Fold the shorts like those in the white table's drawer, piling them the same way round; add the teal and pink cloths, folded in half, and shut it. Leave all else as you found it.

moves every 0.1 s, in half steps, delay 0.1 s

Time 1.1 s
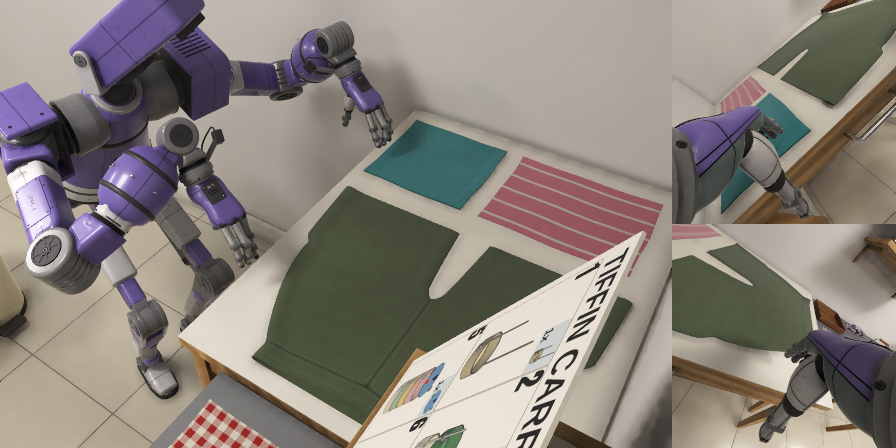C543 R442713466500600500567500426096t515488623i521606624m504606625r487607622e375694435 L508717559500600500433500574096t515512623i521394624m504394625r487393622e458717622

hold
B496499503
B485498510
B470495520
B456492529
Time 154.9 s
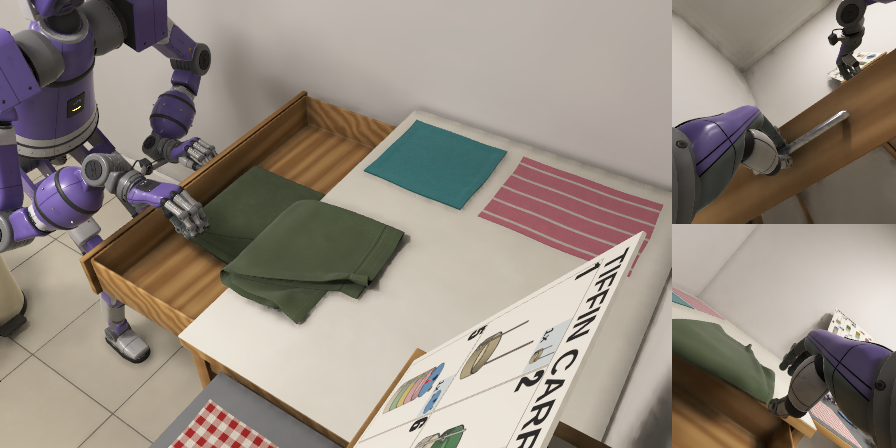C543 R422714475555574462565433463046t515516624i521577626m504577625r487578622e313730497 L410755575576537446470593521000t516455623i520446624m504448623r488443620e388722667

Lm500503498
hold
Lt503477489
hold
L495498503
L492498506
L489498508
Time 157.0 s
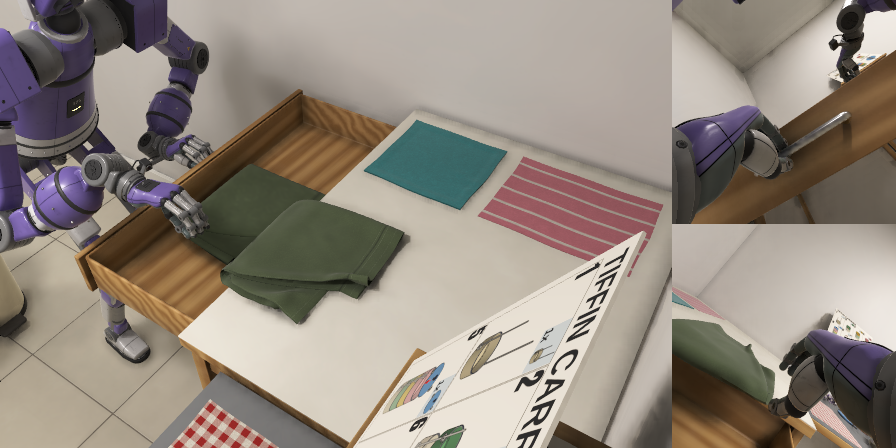C543 R422714475555574461565433463046t515516624i521577626m504577625r487578622e313730497 L406754577576537446469593521001t515459623i520443624m504445623r488441620e386722668

Lt500502500m500498500r500501500
Lt500507501i500496501m500495501r500498501
Lt500508501m500494502r500496501
Lt500507501i501496501m500496502
Lt500505500i501497500m500497501r500497500
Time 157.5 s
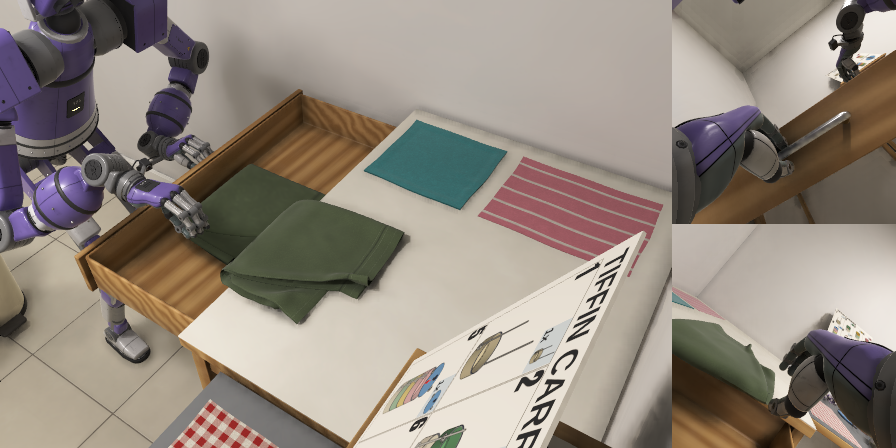C543 R422714475555574461565433463046t515516624i521577626m504577625r487578622e313730497 L406754577576537446469593521011t515465624i520439625m504439624r488439621e386722668

Lt500505500i501496500m500496500r500496500
L498500501m500497500
hold
Lt500503500i500497500m500497500r500497500
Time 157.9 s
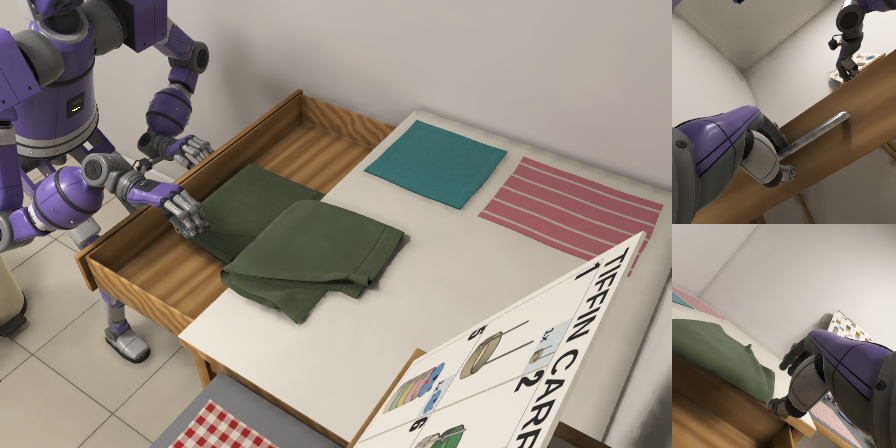C543 R422714475555574461565433463046t515516624i521577626m504577625r487578622e313730497 L406755577576537446469593522022t515471624i521435625m504435625r488434621e386722668

Lt500503500i500496500r500497500
Lm500497500
hold
Lt500504500i500497500m500496500r500496500
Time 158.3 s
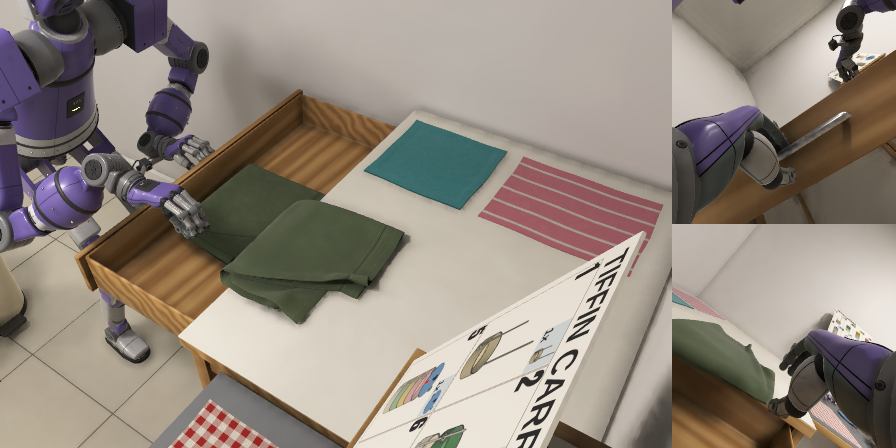C543 R422714475555574461565433463046t515516624i521577626m504577625r487578622e313730497 L406755577576538446469593522028t515474624i521431625m504431625r488431621e386721668

hold
L498500501
hold
L498500501t500502500i500499500m500499500r500499500
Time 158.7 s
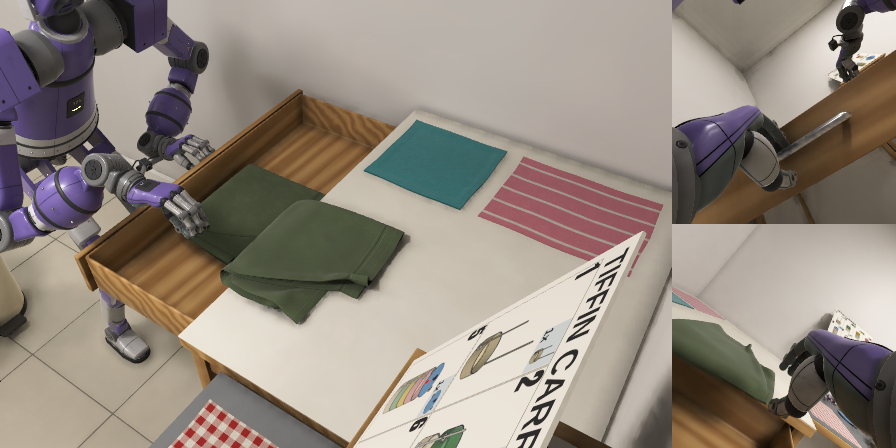C543 R422714475555574461565433463046t515516624i521577626m504577625r487578622e313730497 L406755577576537446469593522034t515478624i521428625m504428625r488427621e386721668

L490498507
L479494515t500502500i500498500m500498500r500498500
L472488520
L474482516t500502500i500497500m500498500r500498500
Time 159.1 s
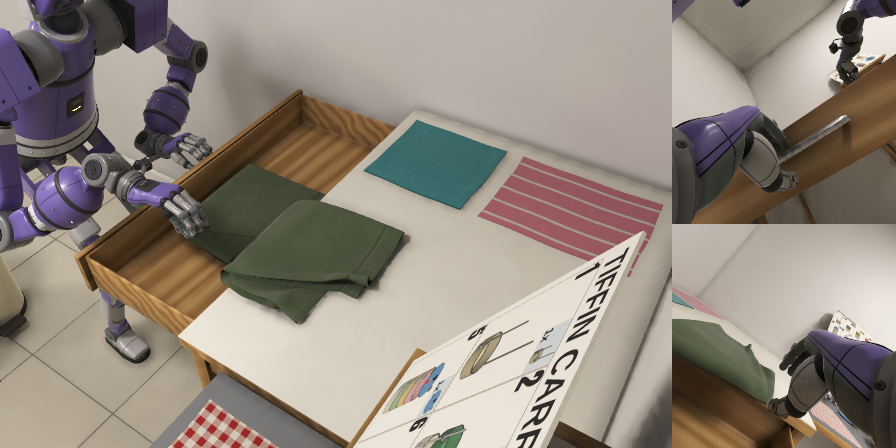C543 R422714475555574462565433463046t515516624i521577626m504577625r487578622e313730497 L404754579576538446469593522037t515479624i521427625m504427625r488426621e386721669

L485472506
L495462496499500498500t500503500i500498500m500498500r500498500
L499450488498500497500e512494504
L499442481498500497500t501503500i500498500m500498500r500497500
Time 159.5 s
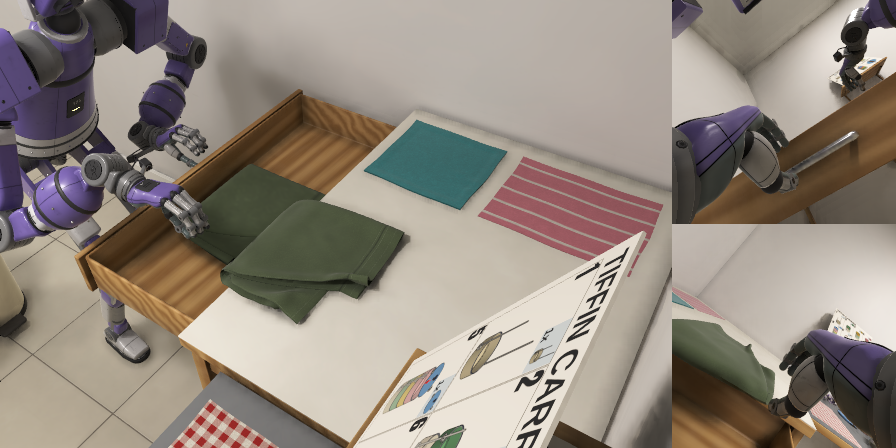C543 R422714475555574461565433463046t515516624i521577626m504577625r487578622e313730497 L400747580576537446470593521043t514482624i521424625m504424625r488424621e385719672

L498438477498500497500r500498500
L499438471498500497500t500503500i500497500m500497500r500497500
L502442462
L507444451t500503500i500497500m500497500r500497500
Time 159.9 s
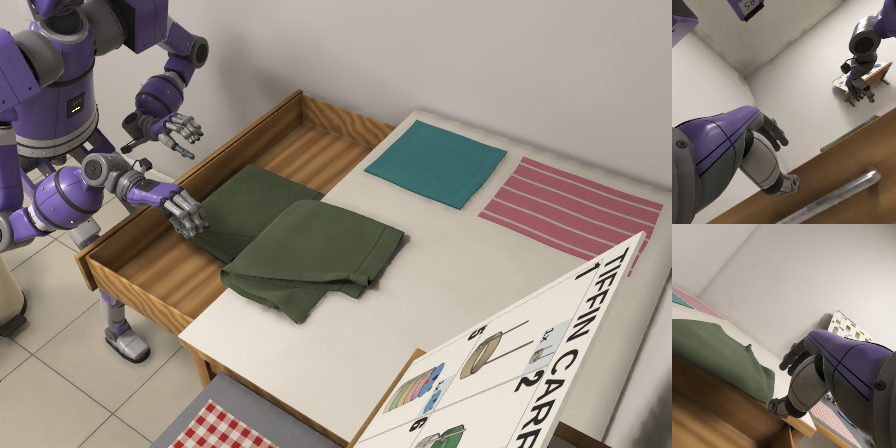C543 R422714475555574461565433463046t515516624i521577626m504577625r487578622e313730497 L400735575577535446471594520048t515485624i521422625m504422625r488421621e386718672

L511446436m500498500
L515452428t500502500i500498500m500498500r500498500
L524458427t500503500i500497500m500497500r500497500
Rt500498500i500503500m500503500r500502500 L531464429
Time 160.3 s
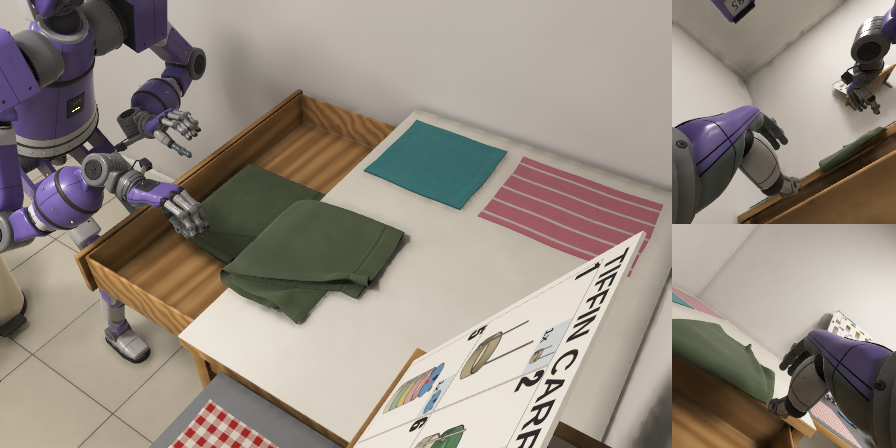C543 R422714475555574461565433463046t515516624i521577626m504577625r487578622e313730497 L402725563577535446472594520053t515487624i521419625m504419625r488419621e384725665

R501502502502500499500t500497500 L537474435502500503500t500503500i500497500m500497500r500497500e509532443
R501504502502500496500t500498500 L543480440507498510500e511528443
R503508500501500494500t500497500i500503500m500503500r500503500 L547484442508498511500t500502500i500498500m500498500r500498500e513526442
R504510502499500496500i500502500 L550486443508498511500t500502500e513526439
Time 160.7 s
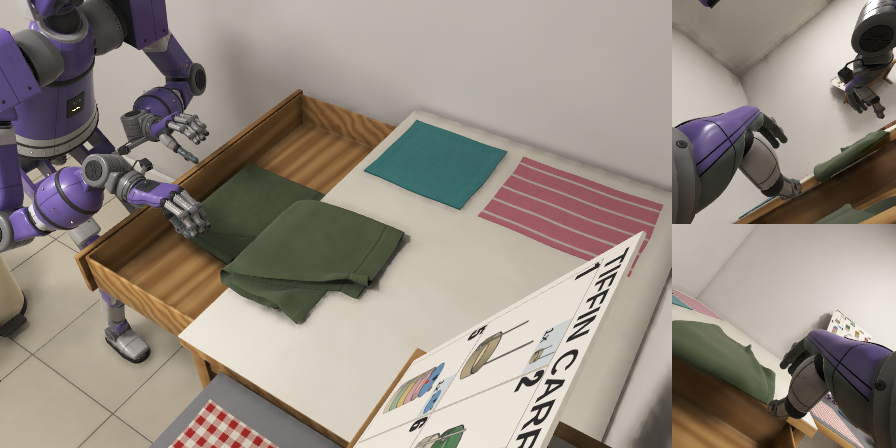C543 R422714475556574462564433463051t515514624i521580626m504580625r487580622e313731498 L410719550576538448469593522059t515490624i521416625m504416625r488415621e385732653

R505512504499500496500t500495500i500504500m500504500r500504500 L556488441509498513500t500503500i500497500m500498500r500498500e520522435
R506514505501500494500t500498500i500502500m500502500r500502500 L562490442508498514500t500502500i500498500e526518433
R508518504501500494500t500495500i500504500m501504500r500504500 L567494443508498514500t500503500i500497500m500497500r500497500e533512433
R508518504 L567496446508498511500
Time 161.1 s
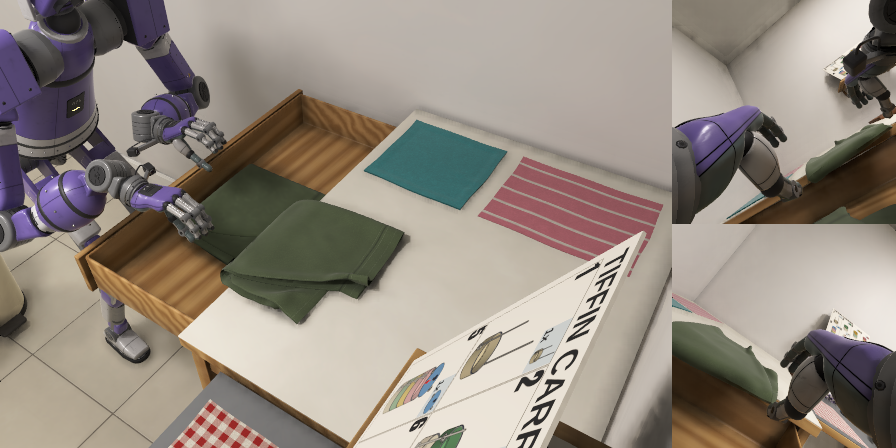C543 R423717476559572462561430462058t515510624i521584626m504584625r487584622e312732501 L422716536573548452459588526064t515493624i522413625m504414625r487413621e389737640

R505512504500500497500m500502500 L546498465
R501504502 L516500488502500503500
L503502500
hold
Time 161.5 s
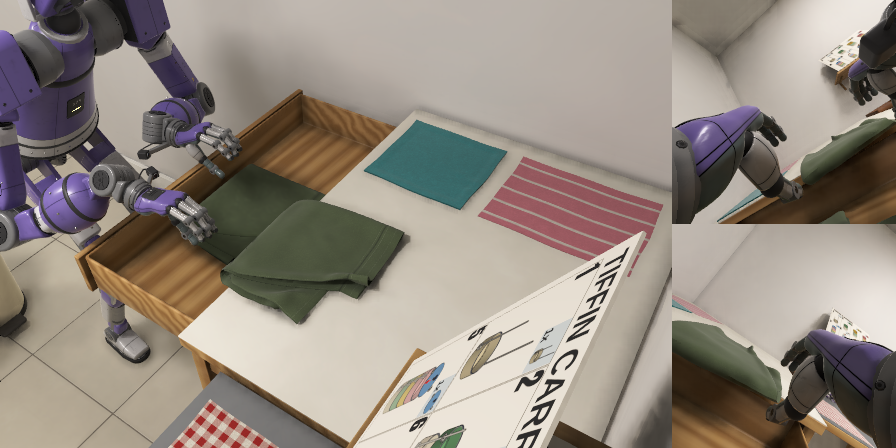C543 R424719476560571462560429462064t515507624i521586626m504586625r487587622e312734503 L430716531571553454456585529068t515495624i522412625m504412625r487411621e393738631

hold
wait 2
L502502499
hold
hold
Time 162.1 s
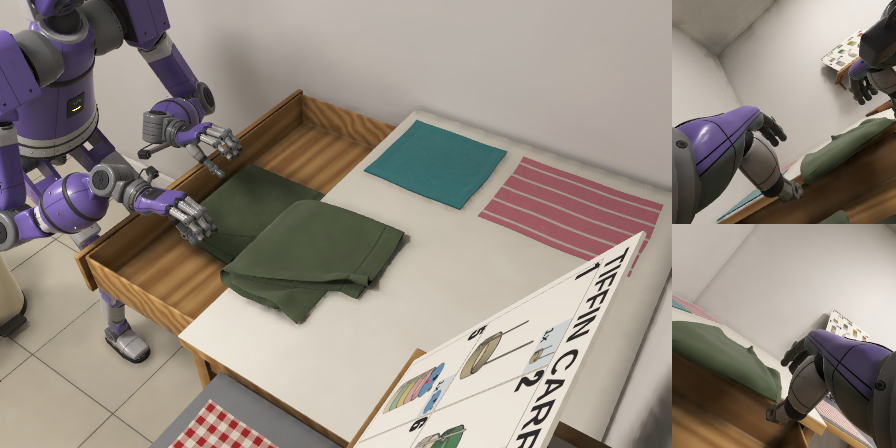C543 R424719476560571462560429462064t515507624i521586626m504586625r487587622e312734503 L430716530571553454455585529068t515495624i522412625m504412625r487411621e393737631

hold
Le520492501
Le556478500
Le580466495
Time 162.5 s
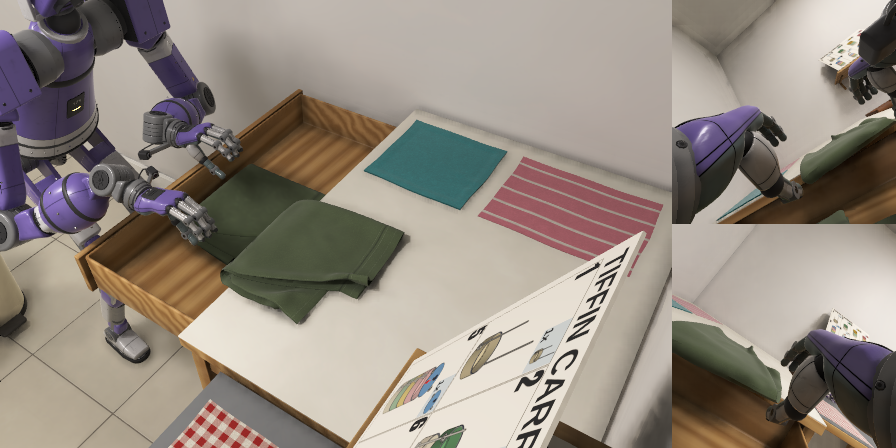C543 R424719476560571462560429462064t515507624i521586626m504586625r487587622e312734503 L430716530571553454455585529068t515495624i522412625m504412625r487411621e395737631

Le582460491
Le578456486
Le575454481
Le570452478
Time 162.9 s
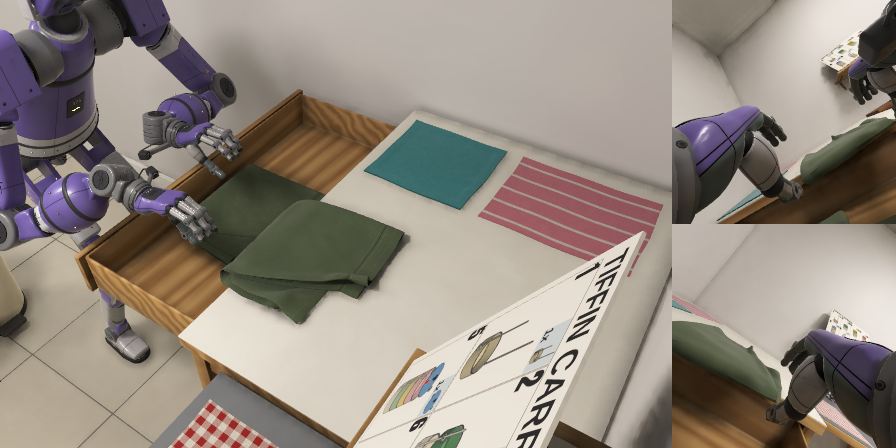C543 R424719476560571462560429462064t515507624i521586626m504586625r487587622e312734503 L430716530571553453456585529068t515495624i522412625m504412625r487411621e411729630

Le566450476
Le561448472
L500500500e556446468
Le552444466
